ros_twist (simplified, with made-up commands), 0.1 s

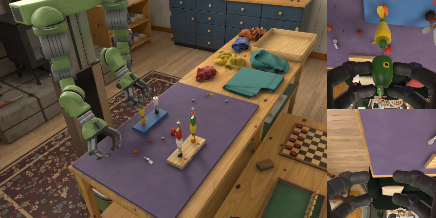R 532 -371 964, 62 0 -78, 0 100 0, 30, tips 18 -23 131, 18 23 131, -18 23 131, -18 -23 131. L 423 -47 981, 63 4 -78, -7 100 0, 23, tips 18 20 130, 18 -19 131, -18 -16 130, -18 16 130. Base. Camera 1180 -847 1679, -52 64 -57, 81 59 -7

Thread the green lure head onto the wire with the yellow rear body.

right_twist: {linear: {x: 0.000, y: 0.000, z: 0.000}, angular: {x: 0.00, y: 0.00, z: 0.00}}
right_gripper: {position: 0.030}
right_thumb: {thumb_x: 0.000, thumb_y: 0.000, thumb_z: 0.000}
right_index: {index_x: 0.000, index_y: 0.000, index_z: 0.000}
right_middle: {middle_x: 0.000, middle_y: 0.000, middle_z: 0.000}
right_ring: {ring_x: 0.000, ring_y: 0.000, ring_z: 0.000}
left_twist: {linear: {x: 0.000, y: 0.000, z: -0.065}, angular: {x: 0.00, y: 0.00, z: 0.00}}
left_gripper: {position: 0.023}
left_thumb: {thumb_x: 0.000, thumb_y: 0.021, thumb_z: 0.001}
left_index: {index_x: 0.000, index_y: -0.020, index_z: 0.000}
left_middle: {middle_x: 0.000, middle_y: -0.014, middle_z: 0.003}
left_ring: {ring_x: 0.000, ring_y: 0.014, ring_z: 0.003}
cmd_vel: {linear: {x: 0.000, y: 0.000}, angular: {z: 0.00}}
